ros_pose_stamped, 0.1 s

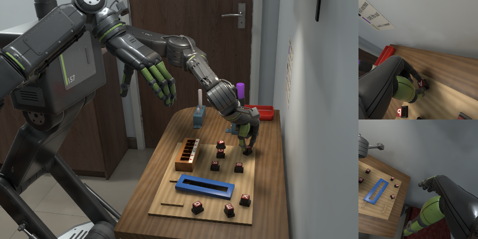R 454 -231 324, 0 0 -100, 100 0 0, 96, tips 15 -12 123, 21 106 124, 4 106 125, -13 107 122, -28 104 102. L 614 94 38, 0 0 -100, -45 -89 0, 8, tips 15 -31 125, 15 -63 126, 6 -43 74, -10 -40 66, -22 -39 59. Base. Camera 807 -883 625, -35 82 -44, 93 37 -5
right_pose: {position: {x: 0.4537, y: -0.2308, z: 0.3245}, orientation: {x: 0.708, y: 0.707, z: 0.000, w: 0.002}}
right_gripper: {position: 0.0960}
right_thumb: {thumb_x: 0.0149, thumb_y: -0.0121, thumb_z: 0.1231}
right_index: {index_x: 0.0211, index_y: 0.1057, index_z: 0.1242}
right_middle: {middle_x: 0.0040, middle_y: 0.1064, middle_z: 0.1253}
right_ring: {ring_x: -0.0125, ring_y: 0.1067, ring_z: 0.1216}
right_little: {little_x: -0.0281, little_y: 0.1044, little_z: 0.1022}
left_pose: {position: {x: 0.6144, y: 0.0937, z: 0.0379}, orientation: {x: -0.973, y: 0.232, z: 0.002, w: 0.001}}
left_gripper: {position: 0.0076}
left_thumb: {thumb_x: 0.0154, thumb_y: -0.0306, thumb_z: 0.1246}
left_index: {index_x: 0.0153, index_y: -0.0634, index_z: 0.1257}
left_middle: {middle_x: 0.0062, middle_y: -0.0432, middle_z: 0.0745}
left_ring: {ring_x: -0.0099, ring_y: -0.0403, ring_z: 0.0659}
left_little: {little_x: -0.0215, little_y: -0.0393, little_z: 0.0595}
base: {forward: 0.0000, left: 0.0000, turn_left: 0.000}

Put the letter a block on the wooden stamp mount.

right_pose: {position: {x: 0.4537, y: -0.2309, z: 0.3243}, orientation: {x: 0.708, y: 0.707, z: -0.001, w: 0.002}}
right_thumb: {thumb_x: 0.0149, thumb_y: -0.0120, thumb_z: 0.1231}
right_index: {index_x: 0.0211, index_y: 0.1056, index_z: 0.1243}
right_middle: {middle_x: 0.0039, middle_y: 0.1063, middle_z: 0.1253}
right_ring: {ring_x: -0.0126, ring_y: 0.1067, ring_z: 0.1216}
left_pose: {position: {x: 0.6138, y: 0.0938, z: 0.0347}, orientation: {x: -0.973, y: 0.232, z: 0.001, w: 0.001}}
left_gripper: {position: 0.0000}
left_thumb: {thumb_x: 0.0154, thumb_y: -0.0350, thumb_z: 0.1236}
left_index: {index_x: 0.0163, index_y: -0.0576, index_z: 0.1248}
left_middle: {middle_x: 0.0062, middle_y: -0.0432, middle_z: 0.0746}
left_ring: {ring_x: -0.0100, ring_y: -0.0402, ring_z: 0.0666}
left_little: {little_x: -0.0212, little_y: -0.0393, little_z: 0.0602}
